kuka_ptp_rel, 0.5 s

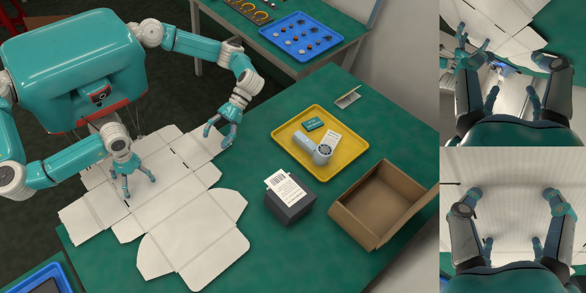R joints 82 29 -63 100 77 -98 36, 443 -40 14, 6 1 -100, 67 74 5, 119, tips 0 -67 123, 66 0 123, 0 66 124, -67 0 123. L joints 49 60 -19 94 109 -74 -62, 535 236 119, 18 -79 -59, 17 61 -77, 79, tips 0 46 123, 46 0 124, 0 -46 123, -46 0 123. Torso joints 264. Base. Camera 1050 -123 941, -47 35 -81, 59 81 0

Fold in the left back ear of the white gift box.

R: PTP_REL {A1 -0.26, A2 1.39, A3 -2.38, A4 7.87, A5 -8.75, A6 1.19, A7 5.93}
R: GRIP(118.6)
R: SET_index({index_x 1.0, index_y 0.0, index_z -0.2})
R: SET_middle({middle_x 0.0, middle_y 0.0, middle_z -1.1})
R: SET_ring({ring_x 1.3, ring_y 0.0, ring_z -0.7})
L: PTP_REL {A1 0.07, A2 -0.03, A3 -0.03, A4 -0.05, A5 -0.01, A6 -0.03, A7 0.02}
L: GRIP(79.3)
